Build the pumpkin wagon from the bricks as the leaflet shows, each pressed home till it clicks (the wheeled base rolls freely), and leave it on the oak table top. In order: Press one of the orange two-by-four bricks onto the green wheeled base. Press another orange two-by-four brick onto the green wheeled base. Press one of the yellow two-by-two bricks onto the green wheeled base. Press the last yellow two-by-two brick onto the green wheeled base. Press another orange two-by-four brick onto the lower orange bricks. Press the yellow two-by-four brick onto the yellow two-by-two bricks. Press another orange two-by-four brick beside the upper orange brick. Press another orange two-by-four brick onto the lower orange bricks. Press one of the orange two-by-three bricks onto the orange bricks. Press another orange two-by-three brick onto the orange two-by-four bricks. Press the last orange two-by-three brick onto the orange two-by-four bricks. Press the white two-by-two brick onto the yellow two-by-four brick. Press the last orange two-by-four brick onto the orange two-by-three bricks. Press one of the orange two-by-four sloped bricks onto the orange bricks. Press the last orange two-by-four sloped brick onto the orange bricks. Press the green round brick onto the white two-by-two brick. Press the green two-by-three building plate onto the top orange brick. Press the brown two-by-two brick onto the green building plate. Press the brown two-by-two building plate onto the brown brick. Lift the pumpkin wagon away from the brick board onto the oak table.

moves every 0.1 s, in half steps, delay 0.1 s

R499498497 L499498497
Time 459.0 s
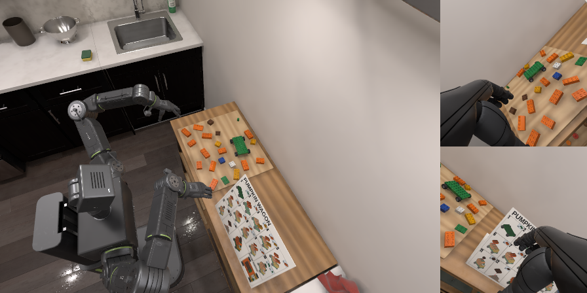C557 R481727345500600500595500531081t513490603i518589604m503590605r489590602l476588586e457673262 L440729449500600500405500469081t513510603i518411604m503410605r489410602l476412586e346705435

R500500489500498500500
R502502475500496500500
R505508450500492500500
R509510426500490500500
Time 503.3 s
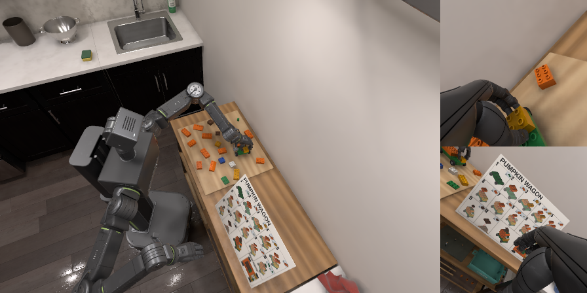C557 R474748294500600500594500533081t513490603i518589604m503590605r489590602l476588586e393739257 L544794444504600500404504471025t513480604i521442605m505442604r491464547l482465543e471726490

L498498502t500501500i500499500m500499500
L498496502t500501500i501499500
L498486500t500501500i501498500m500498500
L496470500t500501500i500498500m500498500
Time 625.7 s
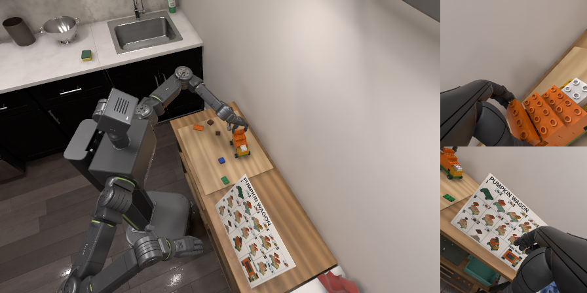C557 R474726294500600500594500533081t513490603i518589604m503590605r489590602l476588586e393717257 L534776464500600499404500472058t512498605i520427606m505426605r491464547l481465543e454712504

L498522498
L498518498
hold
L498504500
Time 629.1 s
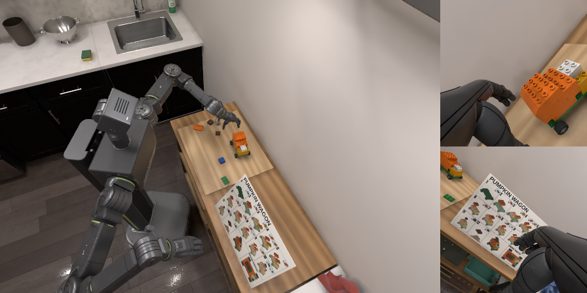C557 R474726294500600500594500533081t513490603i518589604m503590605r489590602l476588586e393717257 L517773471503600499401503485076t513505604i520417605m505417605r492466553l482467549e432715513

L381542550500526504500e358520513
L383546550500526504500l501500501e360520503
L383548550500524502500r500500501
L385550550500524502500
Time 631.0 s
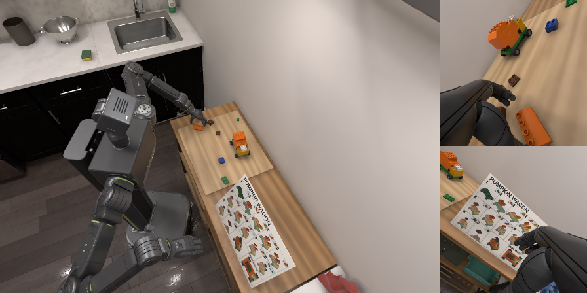C557 R474726294500600500594500533081t513490603i518589604m503590605r489590602l476588586e393717257 L471794492500600500402500520076t512505604i520417605m505417605r492466555l482467550e387710509

hold
L500510498
L500524496
L500536496
L500538498t500495500i500504500m500503500
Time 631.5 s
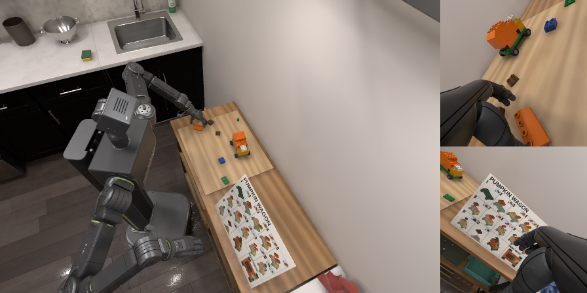C557 R474726294500600500594500533081t513490603i518589604m503590605r489590602l476588586e393717257 L471796491500600500402500520076t512505604i520417605m505417605r492466555l482467550e388712510

L498534498t500493500i500506500m500505500
L498526498i500506500
L498516500t500494500i500506500m500505500
Lt500493500i500506500m500505500
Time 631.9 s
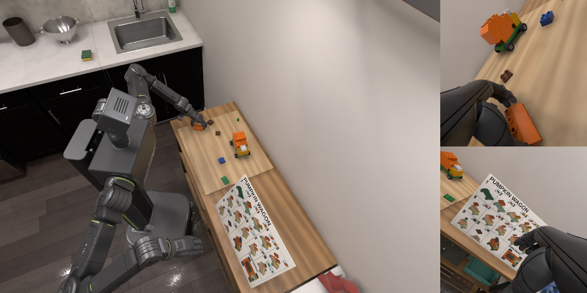C557 R474726294500600500594500533081t513490603i518589604m503590605r489590602l476588586e393717257 L471802491500600500402500520064t513499604i520423605m505421605r492466555l482467550e389715510

Lt500493500i500506500m500505500
Lt500498500i500501500m500505500
Lt500493501i500503501m500502500
Lt501485500i499507500m500505499r500500498l500500498
Lt501477499i499511500m500508499
Lt501477498i499512500m500509499r500500497
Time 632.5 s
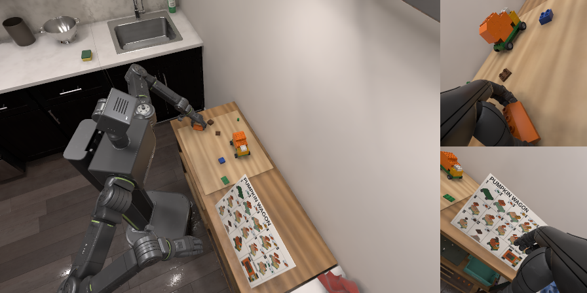C557 R474726294500600500594500533081t513490603i518589604m503590605r489590602l476588586e393717257 L471802491500600500402500520059t513496604i520425605m505425605r492466554l482467549e389715510

L500492500m500509499l501500498
L500478500r500500498
L506458496500498500500m500510499r500500498l501500498
L518438490500496500500r500500498l500500498e486490492
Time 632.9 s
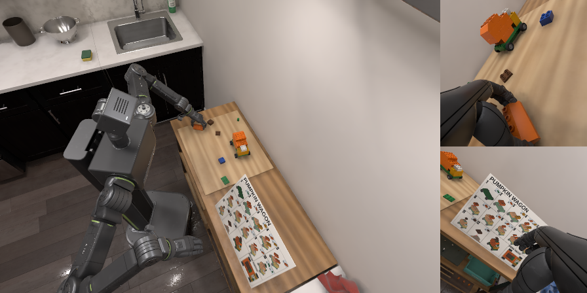C557 R474726294500600500594500533081t513490603i518589604m503590605r489590602l476588586e393717257 L471799491500600500402500520058t512496604i520425605m505424605r492466552l483467547e389713510

L538430475500492500500
L565432459500488500500r500500498l500500498
L585438444500482500500
L599444438500480500500
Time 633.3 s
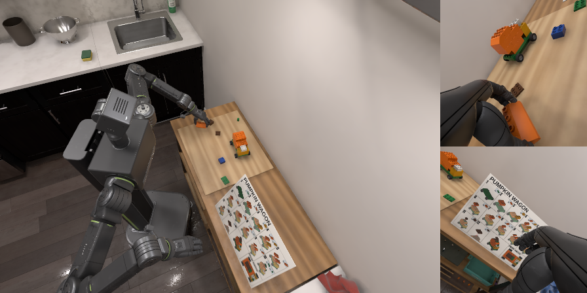C557 R473726294500600500594500533081t513490603i518589604m503590605r489590602l476588586e393717257 L480788485499600500401499514058t512496604i520425605m505425605r492467550l482467545e392716511

L603448436500478498500t502478498r500499498l500499499
L603450434500480498500
L603450434500480498500
L603448434500480498500
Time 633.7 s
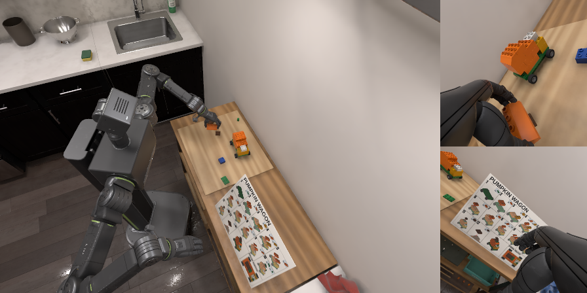C557 R474726294500600500594500533081t513490603i518589604m503590605r489590602l476588586e393717257 L498779474499600500400499501058t513496605i520425605m505425605r492466548l482466544e413717515

L603452434500478498500
L603458432500478498500
L605466430500478500500r500499499l500499499
L607476428500478500500e645470447
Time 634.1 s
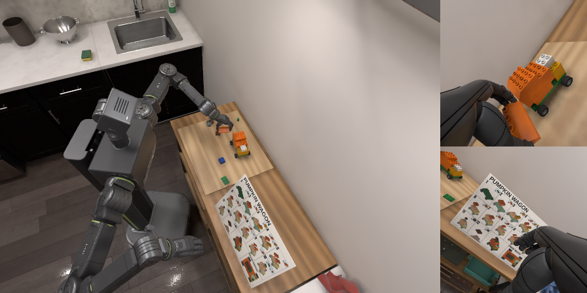C557 R474726294500600500594500533081t513490603i518589604m503590605r489590602l476588586e393717257 L516772463500600500401499488058t513496605i520425605m505425605r492466548l482466543e438714511

L605486430500478498500
L601492434502480498500
L585500444502482498500
L561508459500488498500
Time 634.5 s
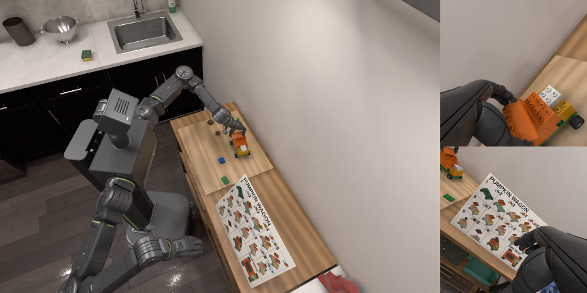C557 R474726294500600500594500533081t513490603i518589604m503590605r489590602l476588586e393717257 L533771451499600500403499476058t513496605i520425605m505425605r492465547l482465543e460710500

L536512475500492498500
L516510490
hold
hold
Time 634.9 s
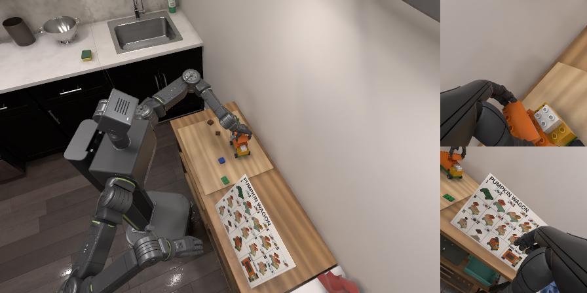C557 R474726294500600500594500533081t513490603i518589604m503590605r489590602l476588586e393717257 L538772448500600500404500473058t513496605i520425605m505425605r492465547l482465543e465710496

hold
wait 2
L498498504
L496498504
hold
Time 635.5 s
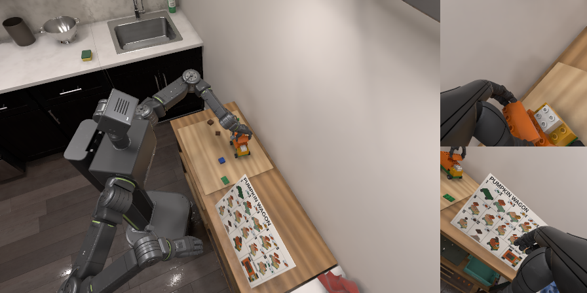C557 R474726294500600500594500533081t513490603i518589604m503590605r489590602l476588586e393717257 L538772448500600500404500473058t513496605i520425605m505425605r492465547l482465543e465710496

hold
hold
L498504500498500500500
L498508500
L496516500
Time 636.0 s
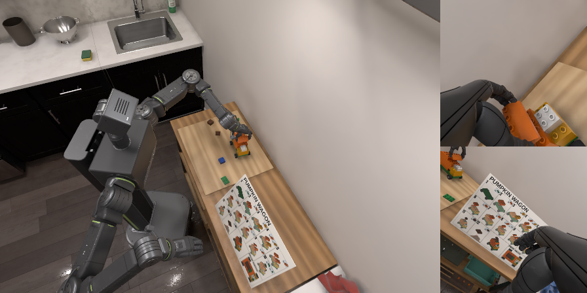C557 R474726294500600500594500533081t513490603i518589604m503590605r489590602l476588586e393717257 L538773448500600499404500473058t513496605i520425605m505425605r492465547l482465543e465711496

L496520500498500500500
L498524502
L498524502
L498522502
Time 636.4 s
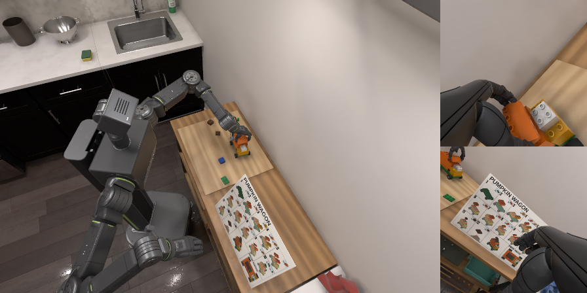C557 R474726294500600500594500533081t513490603i518589604m503590605r489590602l476588586e393717257 L538777448500600499404499473058t513496605i520425605m505425605r492465547l482465543e465712496

L498518502
hold
hold
hold
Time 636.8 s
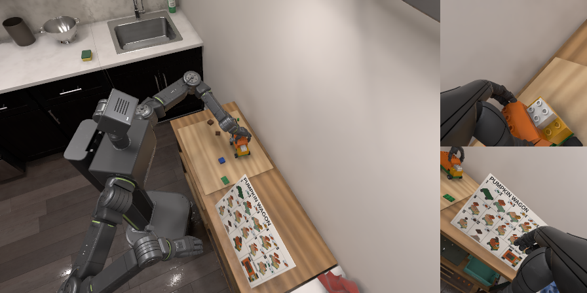C557 R474726294500600500594500533081t513490603i518589604m503590605r489590602l476588586e393717257 L538779448500600499404500473058t513496605i520425605m505425605r492465547l482465543e465713496

hold
L498504500t501468495i499517499m499515498r499499500
L498508500t502461491i499521498m499518497
L498516502500502498500t502460491m499519497
L498524504t503460490i499522498e504504498
L496532504502500496500e504506496
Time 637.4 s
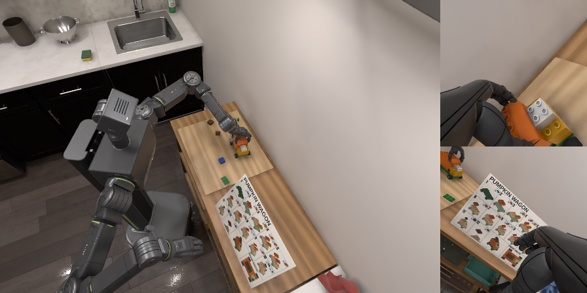C557 R474726294500600500594500533081t513490603i518589604m503590605r489590602l476588586e393717257 L538779448501600499404500473057t512495605i520425605m505425605r491464547l482465543e465713496

L498538506
L498534504502500498500
hold
hold
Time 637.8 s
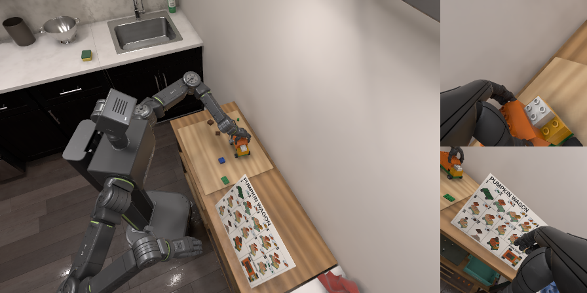C557 R473726294500600500594500533081t513490603i518589604m503590605r489590602l476588586e393717257 L538782448503600500404503473057t512495604i520425605m504425605r491464547l482465543e466714496

hold
hold
hold
L498508502t502471495i499515499m500513498
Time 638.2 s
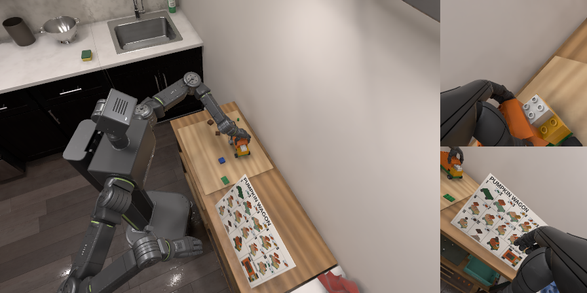C557 R473726294500600500594500533081t513490603i518589604m503590605r489590602l476588586e393717257 L538782448504600500404503473057t512495604i520425605m504425605r491464547l482465543e466714496

L498500502500500500500t500491500i500504500m500504500
L498498500t500501500i500499500m500499500
Lt500501500i500499500m500499500
L498498500t500501500i500498500m500498500
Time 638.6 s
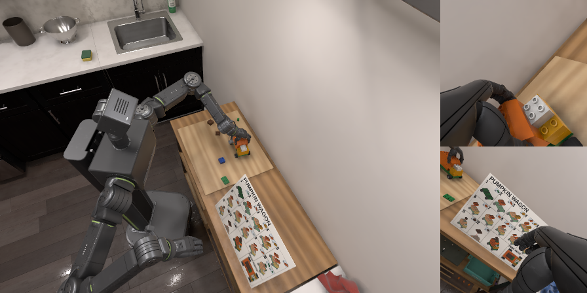C557 R474726294500600500594500533081t513490603i518589604m503590605r489590602l476588586e393717257 L538782448504600500404503473062t512498604i521424605m504424605r491464547l482465543e466714496

L498494500t500501500i500498500m500498500
L498482502t500506499i500494500m500494500r500500501l500500501
L498464504t500496500i499504500m501503500r500502509l501502507
L498444518500504500500t500489500i499511500m501510500
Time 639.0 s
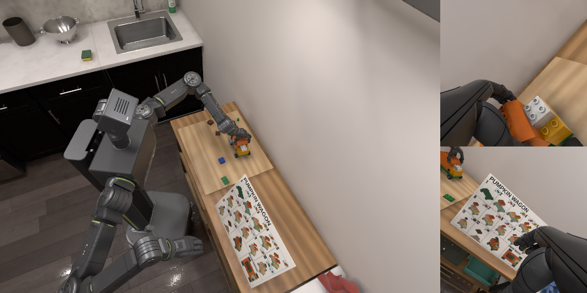C557 R474726294500600500594500533081t513490603i518589604m503590605r489590602l476588586e393717257 L538780448504600500404503473068t512501604i520420605m505420605r491465549l482465544e465713496

L497434538500508500500t500486501m501512500
L497450574500516500500t500499500i500512500m500505500r500500502
L496476608500522500500t500499500i500502500
L497504632500528500500t501486498i500507499m500507499r500500499l500500499
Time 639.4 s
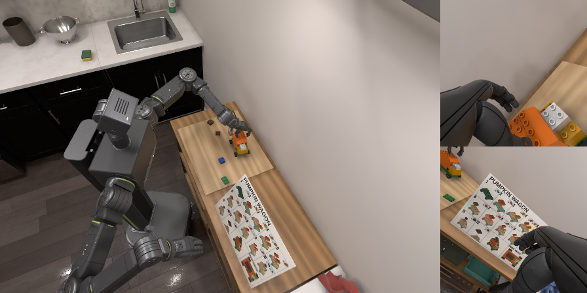C557 R474726294500600500594500533081t513490603i518589604m503590605r489590602l476588586e393717257 L538771458503600500402503481048t512493604i520435605m505430605r491466556l482467550e457711503

L495522638500530500500t500498500i500502500m500502500r501500500l500500501e427508539
L497538636500528500500t500495500i500505500m500507500
L497550630502528500500t500498501i500504501m500504501l500500501
L497562626502526498500t500496500
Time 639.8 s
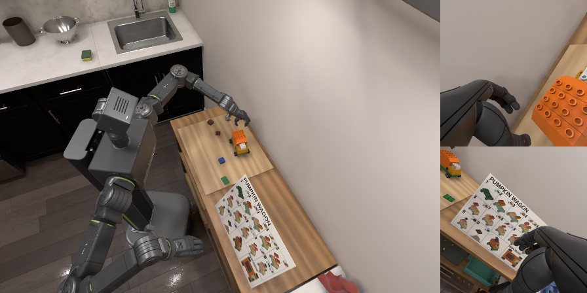C557 R474726294500600500594500533081t513490603i518589604m503590605r489590602l476588586e393716257 L538777481502600499400502498036t512486604i520439605m505436605r492466556l482467550e446713508

L494568624502526498500t500496500i500502500m500505500r499500500
L494568620502526498500t500494499i500504499m500504499
L496562612502524498500t502481495i499510497m500510497r499500498l500500498
L498550592502518498500t500499500i500501500m500501500r500499500l500501500
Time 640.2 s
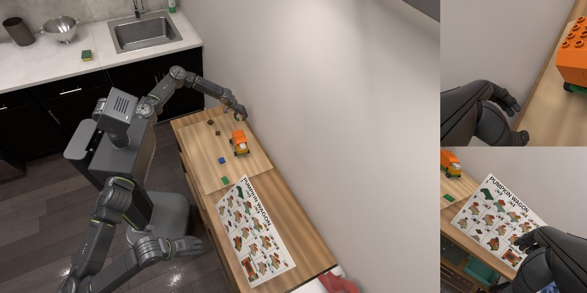C557 R474726294500600500594500533081t513490603i518589604m503590605r489590602l476588586e393716257 L537789501502600499401503513021t513477603i520444605m505442604r491466555l482467550e445716509

L499536568502514498500i500497501r500500501
L499520538r500500501l500500501
hold
hold
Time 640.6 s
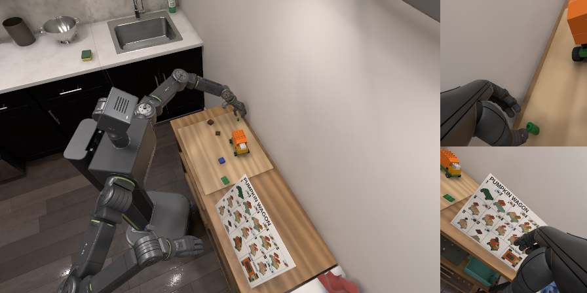C557 R474726294500600500594500533081t513490603i518589604m503590605r489590602l476588586e393716257 L537793510503600499402503519026t512480604i520442606m505441605r491466556l482467550e447719508

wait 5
L498498498
hold
hold
L496510496
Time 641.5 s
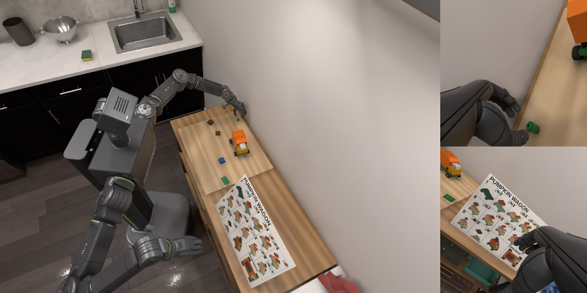C557 R474726294500600500594500533081t513490603i518589604m503590605r489590602l476588586e393716257 L537793510503600499402503519027t512480604i520441606m505441605r491466556l482467550e447719508

L496522494
L496532494
L496534496t500498500i500503500m500502500
L496530498t500496500i500506500m500505500
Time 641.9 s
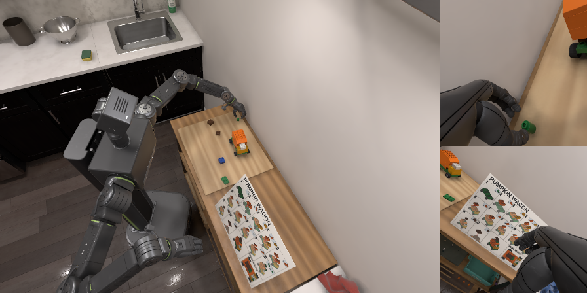C557 R474726294500600500594500533081t513490603i518589604m503590605r489590602l476588586e393716257 L537797509503600499402503519027t512480604i520441606m505441605r491466556l482467550e448721507

L496522500
L498512498t500496500i500506500m500505500
Lt500496500i500506500m500505500
Li500506500m500505500
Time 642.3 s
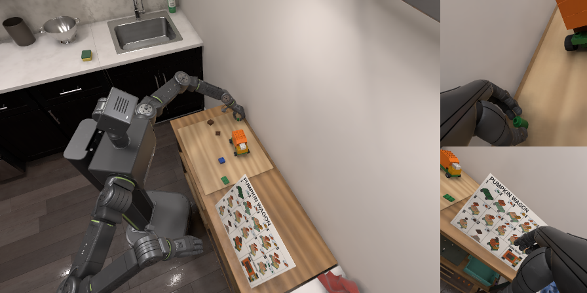C557 R474726294500600500594500533081t513490603i518589604m503590605r489590602l476588586e393716257 L537801509503600499402503519016t513476604i520448606m505447605r491466556l482467550e449723506

Lt500497500i500506499m500505500
Lt500501500i500507499m500505500
Lt500498499i500502499m500501499
Lt501492498i499503499m500502498r500500499l501500499
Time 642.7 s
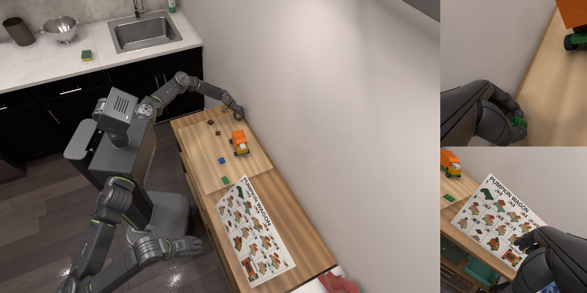C557 R474726294500600500594500533081t513490603i518589604m503590605r489590602l476588586e393716257 L537801509503600499402503519011t512476605i520454606m505452606r491466556l482467550e449723506

Lt502486496i499503498m500502498r500500497l501500498
L498490500i499504498m500504498
L498476500t501488497i499506498m499505498l501500498
L498452492t501490497r500500498l501500498
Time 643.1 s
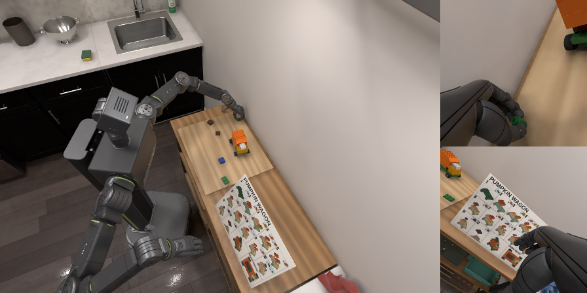C557 R474726294500600500594500533081t513490603i518589604m503590605r489590602l476588586e393716257 L537801509503600499402503519009t513473604i520453605m506451605r492466553l482467548e448722507

L500432476498502502500r500500498
L501418452498502504500m500506498r500500498l500500498
Re502500498 L502416424498502506500e490462508
L502416402498502508500r500500498l500500498
